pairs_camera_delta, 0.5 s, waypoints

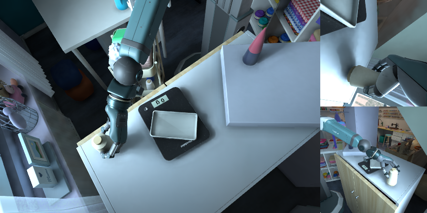R -169 110 598, -64 51 58, 32 86 -40, 46, tips 15 17 124, 21 78 126, 4 78 125. Camera 1760, -12 -38 -92

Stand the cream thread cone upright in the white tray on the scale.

position x=+4 y=-28 z=-44 rotation rx=+0.0 ry=+0.1 rz=-0.2 grip=-15 thumb thumb_x=+1 thumb_y=+19 thumb_z=-4 index index_x=+0 index_y=-14 index_z=-2 middle middle_x=+0 middle_y=-7 middle_z=-1
